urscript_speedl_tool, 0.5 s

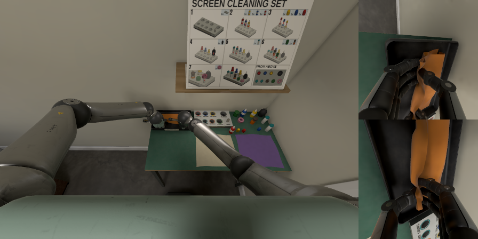R 28 758 514, 0 88 47, 1 -47 88, 0, tips 0 -7 143, 23 7 145, 0 10 146, -23 8 145. L -132 757 516, 1 88 47, 1 -47 88, 0, tips 0 9 144, 23 -3 145, 0 -8 147, -23 -3 146. Base. Head 0 54. Camera 789, 0 81 58, 100 0 0

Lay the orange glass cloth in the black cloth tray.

speedl(in_tool([0.000, 0.000, 0.000, 0.00, 0.00, 0.00]), a=5) # right
rq_move(203) # right
set_thumb([0.000, -0.037, 0.008]) # right
set_index([0.000, 0.027, 0.002]) # right
set_middle([0.000, 0.027, 0.002]) # right
set_ring([0.000, 0.023, 0.002]) # right
speedl(in_tool([0.000, 0.000, 0.000, 0.00, 0.00, 0.00]), a=5) # left
rq_move(208) # left
set_thumb([0.000, 0.031, 0.005]) # left
set_index([0.000, -0.031, 0.001]) # left
set_middle([0.000, -0.033, 0.003]) # left
set_ring([0.000, -0.031, 0.002]) # left
set_base([0.000, 0.000, 0.000])
set_head([0.00, 0.00])
